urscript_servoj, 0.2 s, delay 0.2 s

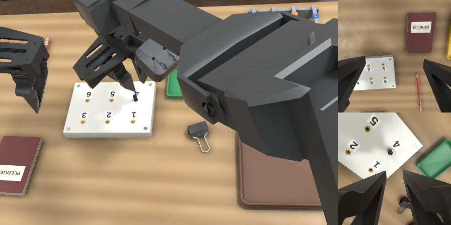R joints 46 28 78 -5 76 172, 402 -141 77, 3 -9 -100, 82 -56 8, 19. L joints 65 39 41 0 100 64, 284 -11 170, 0 0 -100, 2 100 0, 66. Camera -2 -323 592, 55 19 -81, 18 -98 -11
servoj([0.8029, 0.4951, 1.3595, -0.0883, 1.3272, 2.9991]) # right
rq_move(182) # right
servoj([1.1337, 0.6819, 0.7208, 0.0050, 1.7405, 1.1102]) # left
rq_move(0) # left

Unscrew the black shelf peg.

servoj([0.8056, 0.5245, 1.3554, -0.0873, 1.3019, 3.0793]) # right
rq_move(181) # right
